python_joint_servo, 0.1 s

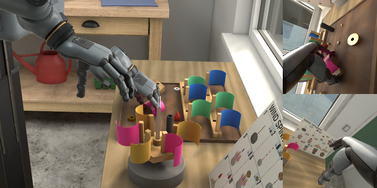R joints 53 123 -59 134 -108 30 -131, 465 -295 379, 22 1 -98, 97 6 22, 96, tips 17 -13 122, 29 106 123, 6 107 125, -18 107 121. L joints -33 22 -23 111 -30 -35 17, 375 276 28, 18 39 -90, -95 32 -5, 47, tips 16 -3 124, 27 -90 125, 6 -44 68, -13 -40 60. Torso joints 780. Base. Camera 828 -1047 812, -31 83 -47, 93 36 2
right.servo_j([0.923, 2.155, -1.027, 2.344, -1.886, 0.515, -2.289])
right.gripper.move(0.096)
right.move_thumb(0.017, -0.013, 0.122)
right.move_index(0.029, 0.106, 0.123)
right.move_middle(0.006, 0.107, 0.125)
right.move_ring(-0.018, 0.107, 0.121)
left.servo_j([-0.583, 0.382, -0.408, 1.931, -0.525, -0.620, 0.298])
left.gripper.move(0.047)
left.move_thumb(0.016, -0.003, 0.124)
left.move_index(0.027, -0.090, 0.125)
left.move_middle(0.006, -0.044, 0.068)
left.move_ring(-0.013, -0.040, 0.060)
torso.move(0.780)
base.move(0.000, 0.000, 0.000)

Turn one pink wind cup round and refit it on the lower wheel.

right.servo_j([0.924, 2.154, -1.027, 2.344, -1.886, 0.516, -2.289])
right.move_index(0.029, 0.106, 0.124)
left.servo_j([-0.584, 0.385, -0.411, 1.938, -0.520, -0.630, 0.294])
left.gripper.move(0.032)
left.move_thumb(0.019, -0.017, 0.125)
left.move_index(0.026, -0.076, 0.125)
left.move_middle(0.006, -0.044, 0.066)
left.move_ring(-0.013, -0.041, 0.058)
